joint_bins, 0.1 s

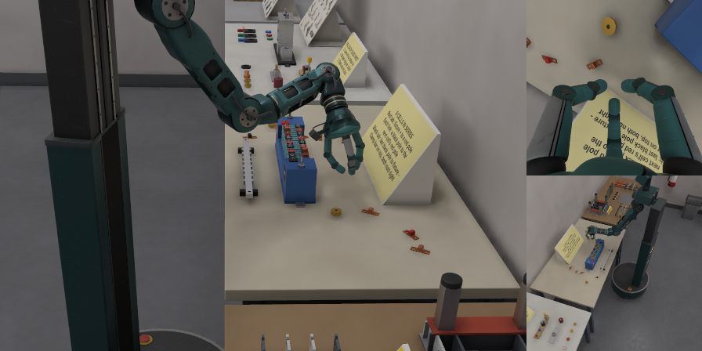R joints -40 28 80 -55 -110 -80, 506 199 104, 27 -11 -96, -26 95 -18, 25, tips 0 -21 153, 18 10 152, -18 10 152. Torso joints 716. Base. Camera 495 -1419 856, -12 89 -44, 99 15 3

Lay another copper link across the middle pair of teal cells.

139 131 117 142 126 161 43 128 128 128 128 128 128 128 128 128 128 128 128 128
